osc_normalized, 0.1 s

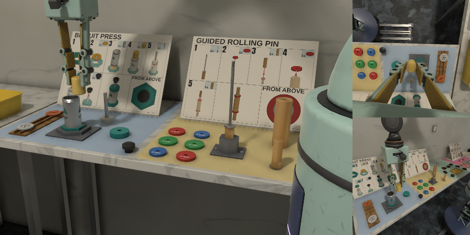R 748 -348 187, -1 1 -100, 99 -11 -1, 36. Base. Camera 157 519 419, 30 -89 -33, -95 -32 0

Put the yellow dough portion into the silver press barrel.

[0.088, -0.046, -0.008, -0.004, 0.001, 0.114, 0.60, 0.000, 0.000, 0.000]
